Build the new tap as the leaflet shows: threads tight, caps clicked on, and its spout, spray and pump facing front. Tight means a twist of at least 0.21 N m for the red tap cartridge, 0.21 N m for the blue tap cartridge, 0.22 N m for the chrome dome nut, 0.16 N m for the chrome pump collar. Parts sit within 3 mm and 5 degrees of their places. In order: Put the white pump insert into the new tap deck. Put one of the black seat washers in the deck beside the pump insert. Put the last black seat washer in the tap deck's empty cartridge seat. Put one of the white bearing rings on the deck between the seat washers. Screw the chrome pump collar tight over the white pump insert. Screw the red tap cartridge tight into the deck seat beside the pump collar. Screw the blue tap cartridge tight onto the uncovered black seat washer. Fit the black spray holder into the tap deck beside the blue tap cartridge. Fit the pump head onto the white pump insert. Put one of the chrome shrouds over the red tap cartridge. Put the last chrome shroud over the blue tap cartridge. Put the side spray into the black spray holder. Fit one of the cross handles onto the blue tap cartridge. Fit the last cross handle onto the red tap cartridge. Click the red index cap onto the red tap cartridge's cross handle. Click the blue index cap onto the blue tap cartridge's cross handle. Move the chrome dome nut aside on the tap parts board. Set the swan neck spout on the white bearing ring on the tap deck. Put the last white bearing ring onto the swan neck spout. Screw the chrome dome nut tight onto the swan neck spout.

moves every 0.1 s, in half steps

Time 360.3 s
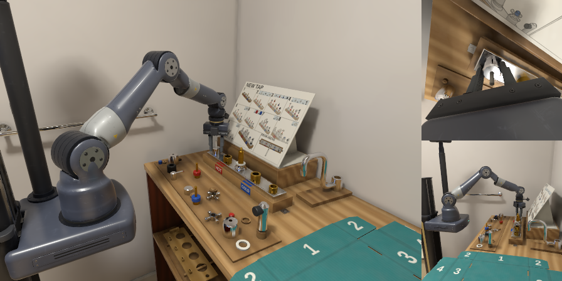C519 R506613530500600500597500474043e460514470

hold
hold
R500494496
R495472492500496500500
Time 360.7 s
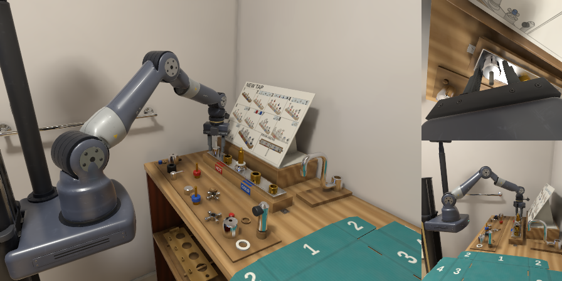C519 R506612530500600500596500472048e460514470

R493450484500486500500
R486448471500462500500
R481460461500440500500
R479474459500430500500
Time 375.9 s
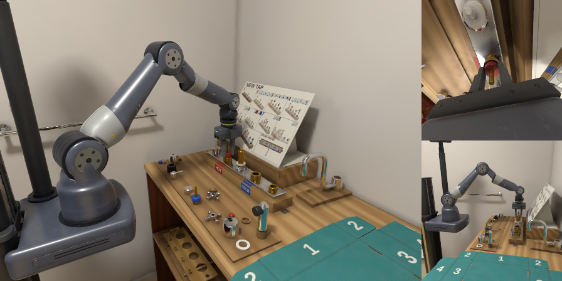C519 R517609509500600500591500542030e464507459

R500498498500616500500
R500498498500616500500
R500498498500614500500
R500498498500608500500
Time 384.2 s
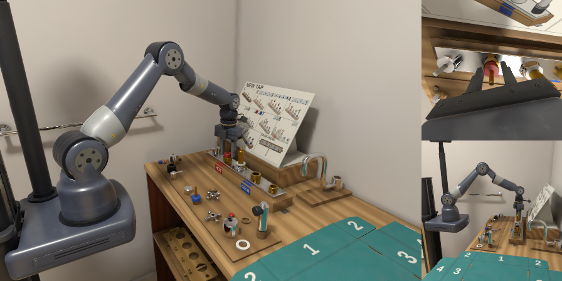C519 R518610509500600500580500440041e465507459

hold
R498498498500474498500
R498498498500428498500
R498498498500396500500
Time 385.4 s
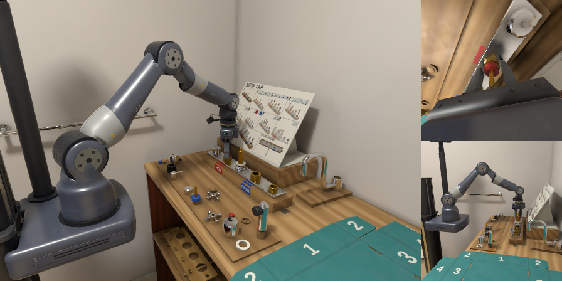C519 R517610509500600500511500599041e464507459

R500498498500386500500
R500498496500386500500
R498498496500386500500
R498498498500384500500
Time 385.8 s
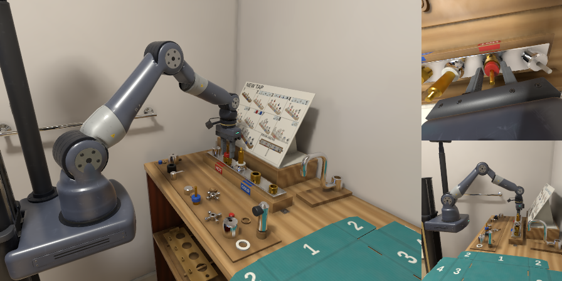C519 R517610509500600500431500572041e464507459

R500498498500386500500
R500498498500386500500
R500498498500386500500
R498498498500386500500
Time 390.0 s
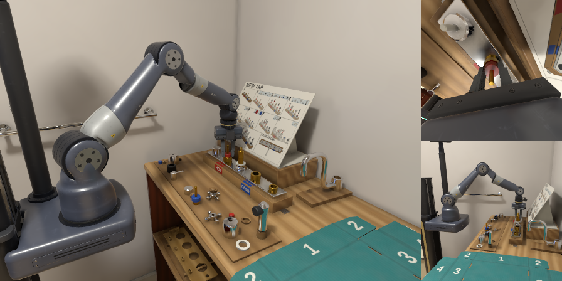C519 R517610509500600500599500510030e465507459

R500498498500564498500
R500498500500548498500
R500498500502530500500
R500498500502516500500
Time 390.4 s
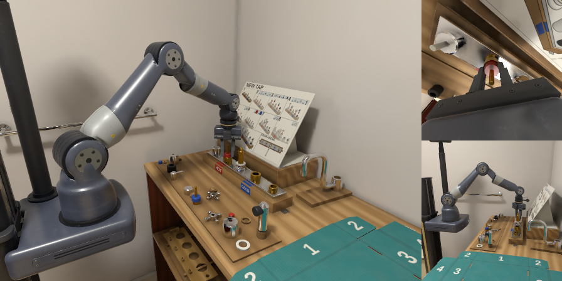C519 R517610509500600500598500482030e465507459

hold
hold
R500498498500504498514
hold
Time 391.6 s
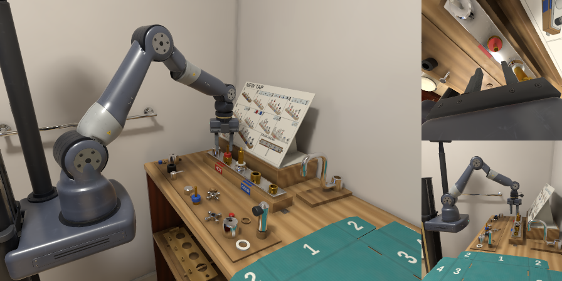C519 R512599497501600500599499512044e458497450

R464486422500428502500
R467494426500426502500
R469496432500426500500
R471496434500426500500
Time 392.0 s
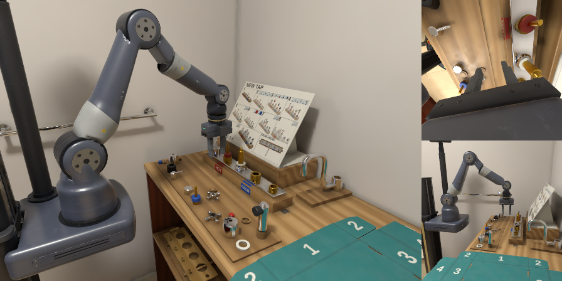C519 R505598482500600501578499563044e452488440

R471498436498426500500
R471500436498426500500
R471500436500426500500
R469500432500426500500
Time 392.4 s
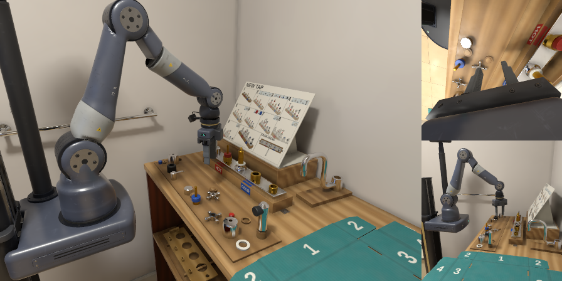C519 R498598467500600501532499595044e446483433

R467500428500424500500
R466504424500426500500
R464510422498430500500
R467518426498440500500
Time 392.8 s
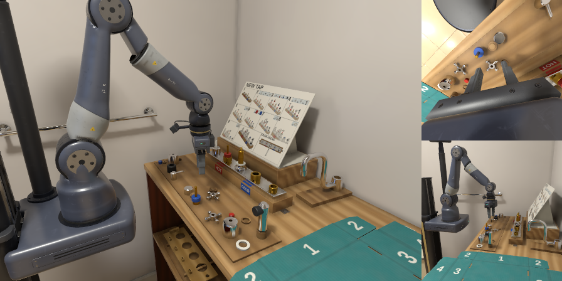C519 R491599451500600500478500598044e439479424

R471526436500456500500
R481532457500476500500
R490534479
R497522492498498500500
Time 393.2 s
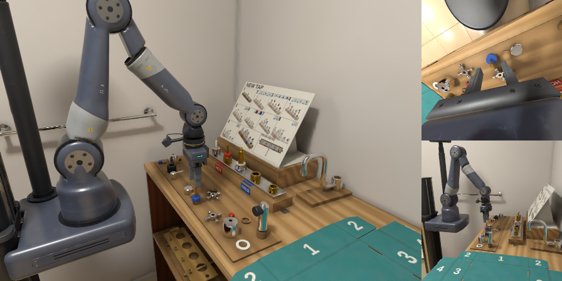C519 R487606443500600501463499593044e440479422

hold
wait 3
R500500500
R500500502
hold
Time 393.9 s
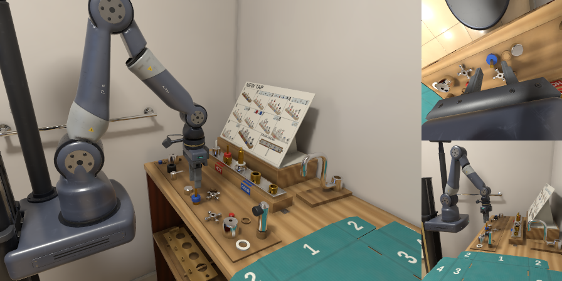C519 R487606443500600500463500593044e441479423

hold
hold
R500530498
R500556498
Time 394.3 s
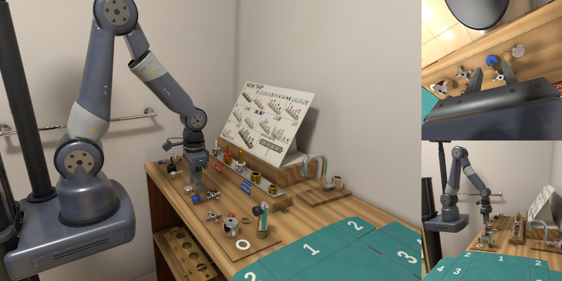C519 R487611443500600500463500593044e443480424

R500558498
R500548498
R500536498
R500524500
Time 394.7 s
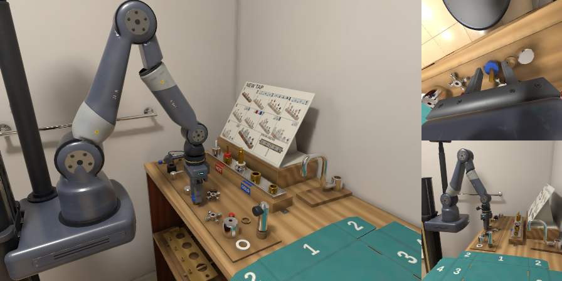C519 R487621443500600500463500593044e453485428

R500510500
hold
R498500498
hold
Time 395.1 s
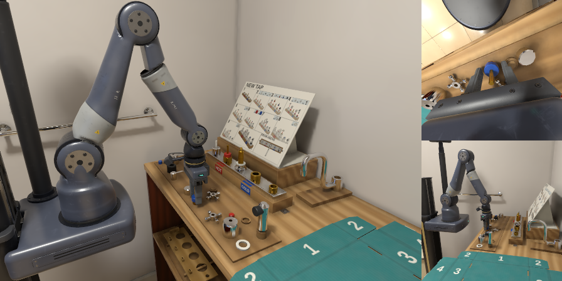C519 R487622443500600500463500593044e454486429

R500500500500500500460
R500498500500500500460
R500498498500500500460
hold
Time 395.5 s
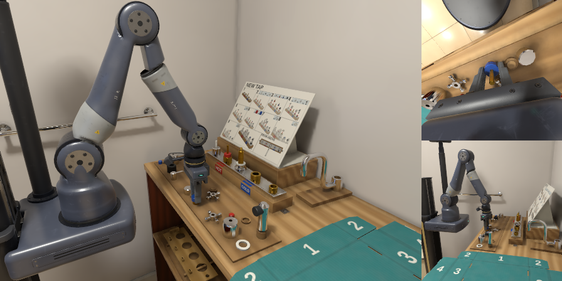C519 R487622443500600500463500593030e454486429

R500496500
R504476502
R515454507
R537446517
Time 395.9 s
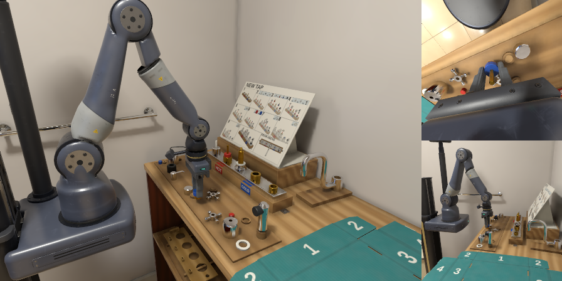C519 R490615444500600500463500593030e451484427

R562448528
R577456534
R583462536
R585468538
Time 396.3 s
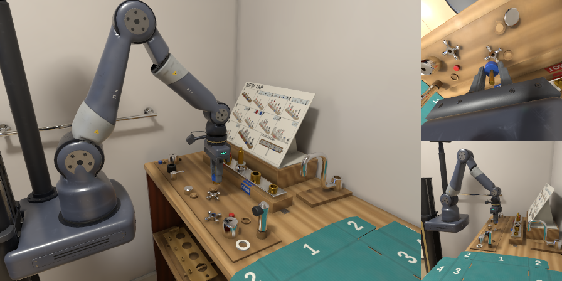C519 R507606452500600500463500593030e453485428

R583472538
R583474540
R585476540
R585480538
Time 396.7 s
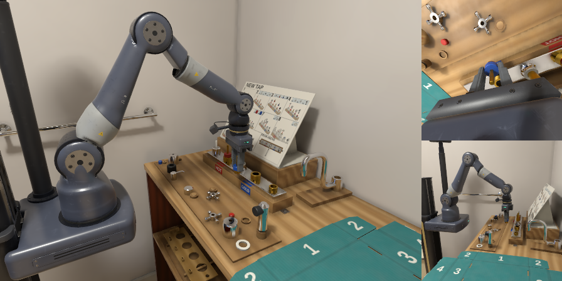C519 R526601461500600500463500593030e462491432

R581486536
R568498531
R556510526
R535520515
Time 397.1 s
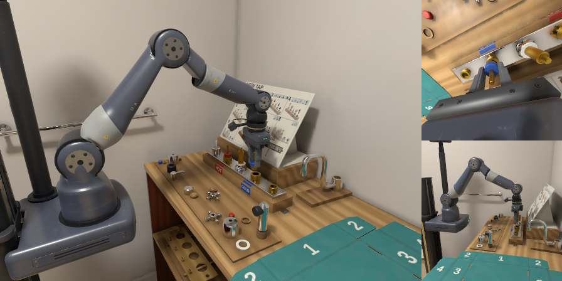C519 R540601468500600500463500593030e472500437

R515526507
R502516500
hold
hold
hold
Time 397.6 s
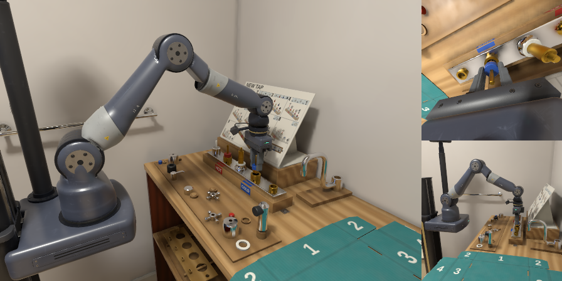C519 R541605468500600500463500593030e474503438

hold
hold
hold
R496498498
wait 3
R500498498
R500500498
R500504498
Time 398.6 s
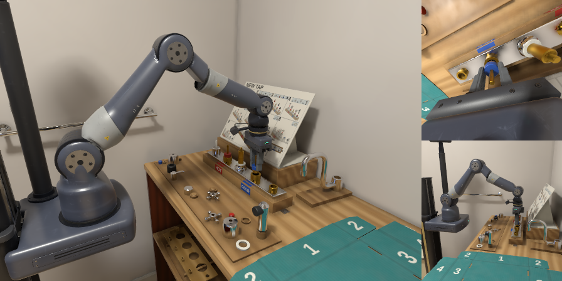C519 R541605468500600500463500593030e474503438

R500506498
R498506498
R498506498
R498506500
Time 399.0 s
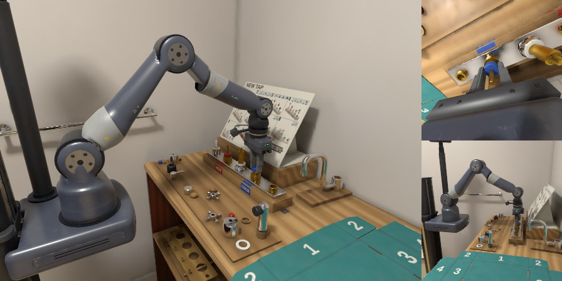C519 R541607468500600500463500593030e475504438

R498506500
R498506498
R500506498
R500504498
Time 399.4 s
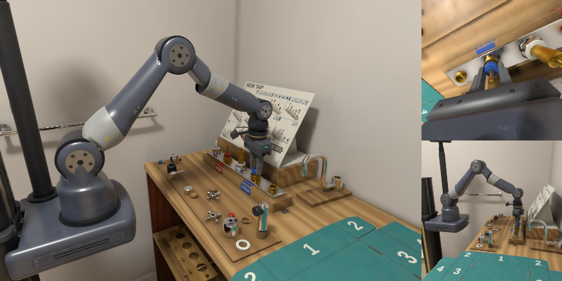C519 R541608468500600500463500593030e475504438

hold
hold
R498500498500546500500
R498500498500592500500
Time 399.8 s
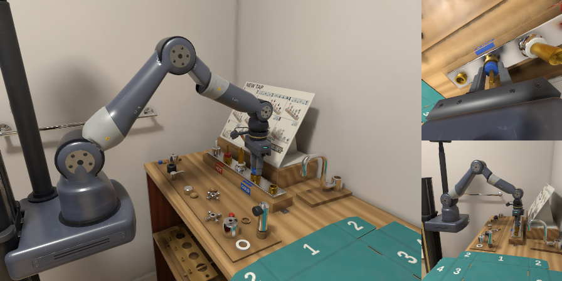C519 R541609468500600500476500597030e476505438

R498500498500608500500
R498500498500608500500
R498500498500610500500
R498500498500610498500
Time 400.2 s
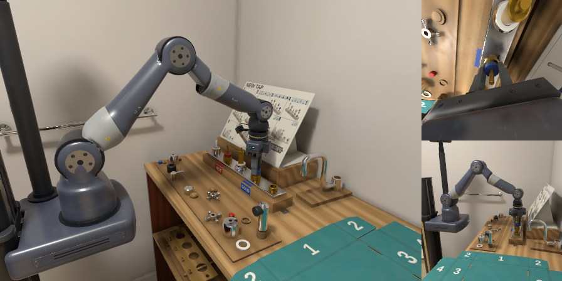C519 R541609468500600500556500583030e476505438

R498500498500610500500
R498500498500610500500
R498500498500610500500
R498500498500610500500
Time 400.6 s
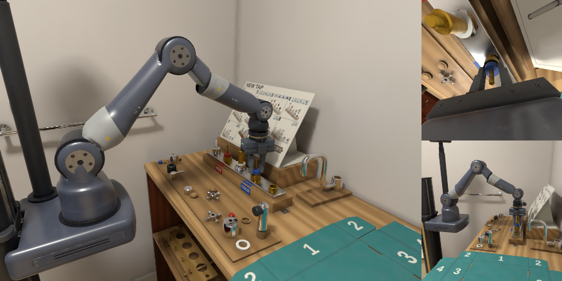C519 R541609468500600500599500515030e476505438

R498500498500610500500
R498500498500612500500
R498500498500610500500
R498500498500602500500
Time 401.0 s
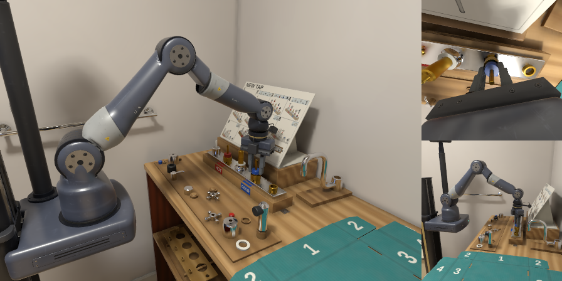C519 R541609468500600500577500436030e476505438

R498500498500564500500
R498500498500524500500
hold
hold
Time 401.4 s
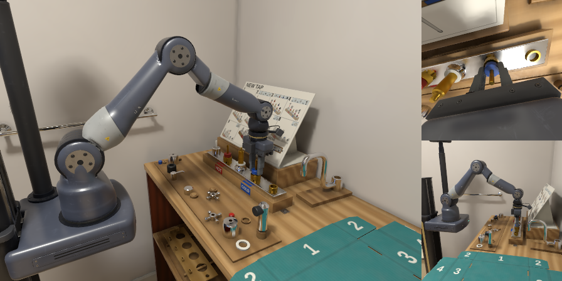C519 R541609468500600500555500417030e476505438

R498500498500498500511
hold
hold
hold
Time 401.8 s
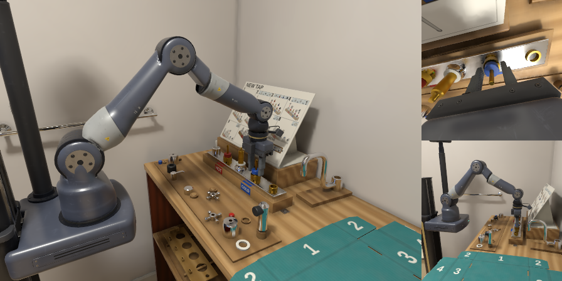C519 R541609468500600500556500417041e476505438

R498498498500492500500
R498498498500452500500
R500498498500408500500
R500498500500388500500
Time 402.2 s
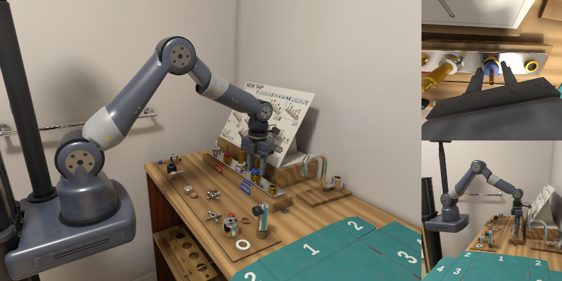C519 R541609468500600500582500442041e476505438

R498500500500384500500
R498498498502384500500
R498498498502382500500
R500498498500384500500
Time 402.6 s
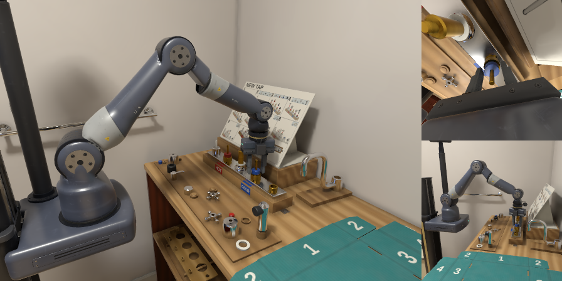C519 R541609468500600500596500527041e476505438

R500498498500384500500
R498498498500382500500
R498498498500382500500
R498498500500384500500
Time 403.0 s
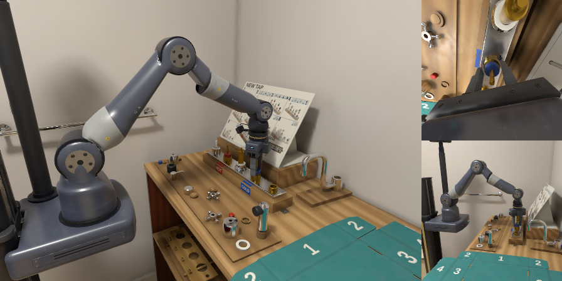C519 R541609468500600500540500592041e476505438

R498500498500384500500
R498500498500384500500
R500498498500384500500
R500498498500384500500
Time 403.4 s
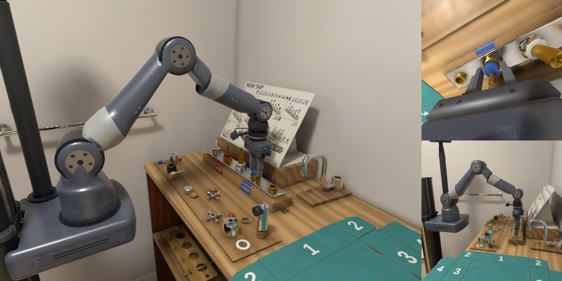C519 R541609468500600500455500589041e476505439

R498498498500384500500
R498498498500384500500
R498498500500384500500
R498498500500382500500
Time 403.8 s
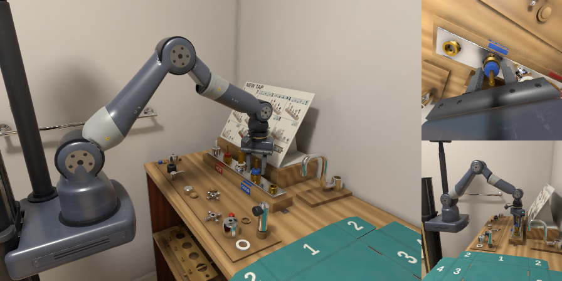C519 R541609468500600500405500532041e476505438

R498498498500384500500
R500498498500384500500
R500498498500382500500
R498500498500384500500
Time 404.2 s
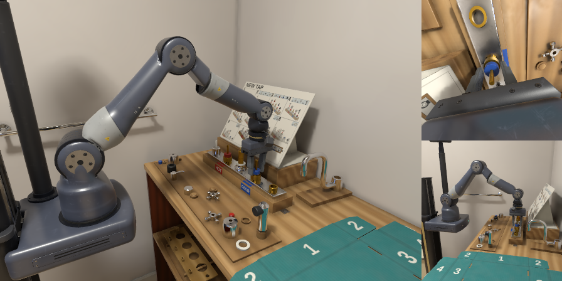C519 R541609468500600500422500437041e476505439

R498500498500386500500
R498498498500384500500
R498498498500390500500
R498498498502432500500
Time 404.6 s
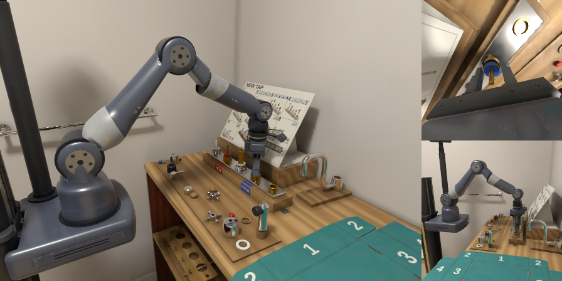C519 R541609468500600500487500401041e476505439

hold
hold
R500498500500500500500
hold
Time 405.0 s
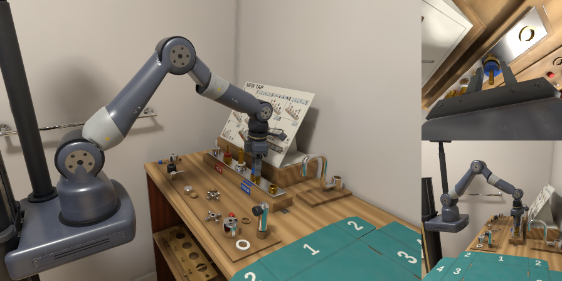C519 R541609468500600501507501400041e476505438

hold
R498498498500500500460
hold
hold
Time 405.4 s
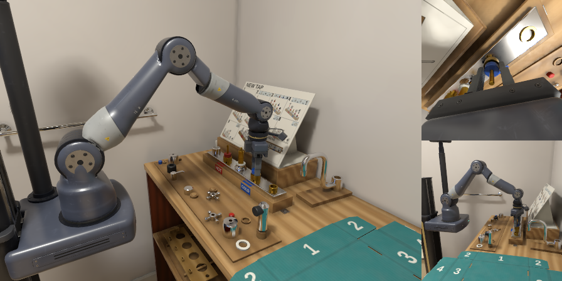C519 R541609468500600500507500400035e476505438

hold
R498500498500508500500
R498500498500550500500
R498500498500594500500
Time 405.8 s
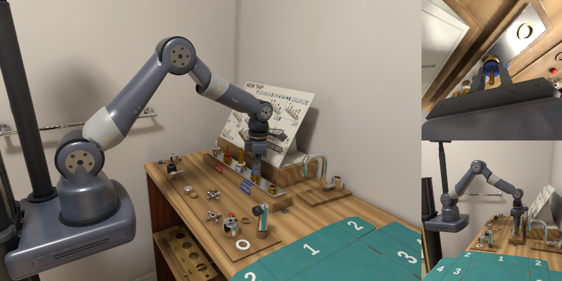C519 R541609468500600500490500400030e476505438

R498500498500612500500
R498500498500616500500
R498500498500616500500
R498500498500616500500
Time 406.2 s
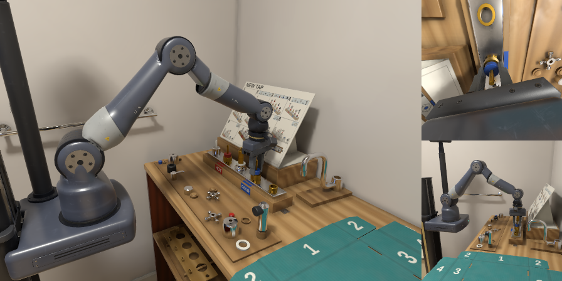C519 R541609468500600500418501442030e476505438

R498500498500618500500
R498500498500616500500
R498500498500616500500
R498500498500618500500
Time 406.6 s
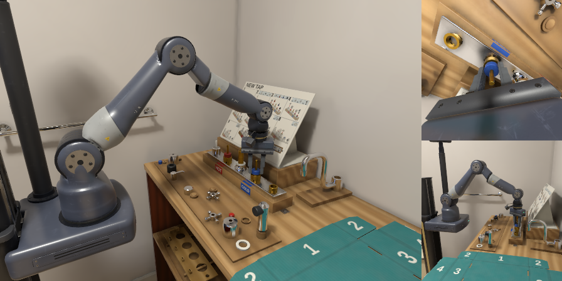C519 R541609468501600500404500527030e476505438

R498500498500618500500
R498500498500616500500
R498500498500616500500
R498500498500618500500
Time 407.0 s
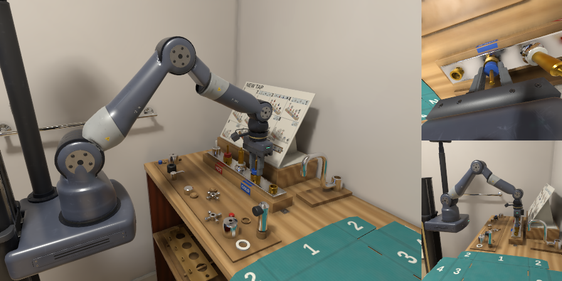C519 R541609468500600500460500592030e476505439

R498500498500618500500
R498500498500616500500
R498500498502618500500
R498500498502616500500
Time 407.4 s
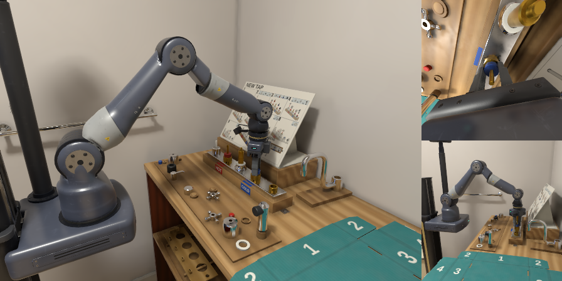C519 R541609468500600500536500593030e476505438

R498500498500614500500
R498500498500616500500
R498500498502618500500
R498500498500616500500
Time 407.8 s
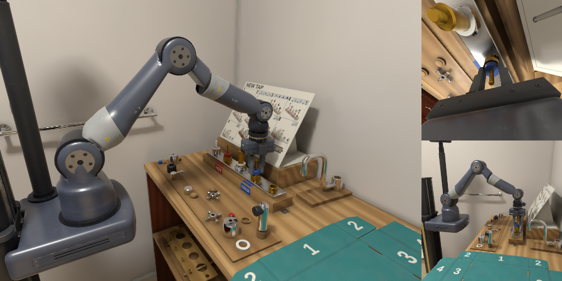C519 R541609468500600500598500521030e476505438

R498500498500618500500
R498500498500614500500
R498500498500616500500
R498500498500608500500
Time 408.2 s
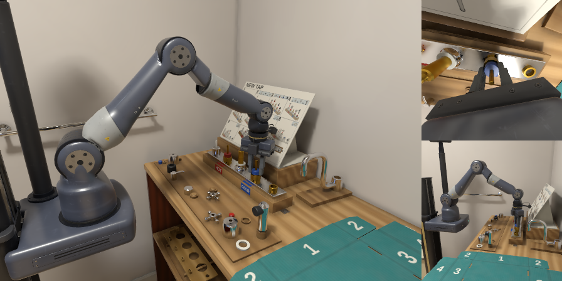C519 R541609468500600500578500437030e476505438

R498498498500568500500
hold
hold
hold
